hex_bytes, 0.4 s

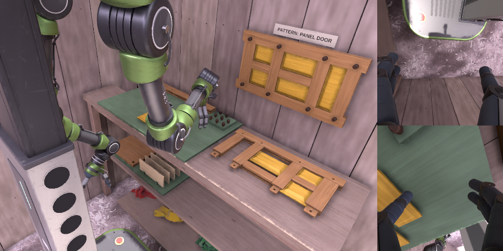R 73 645 1050, 1 100 -3, 37 -3 -93, 91, tips 0 -54 145, 12 54 146, -12 54 146. L -400 956 890, -12 98 -13, -68 -17 -72, 126, tips 0 75 145, 12 -74 147, -12 -74 147. Base. Camera 1574, 3 54 84, 100 -5 0

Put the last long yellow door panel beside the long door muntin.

6E93A87E8808803466465800800800800800800800800800800800800800800800000800800800800800800800800800800800800
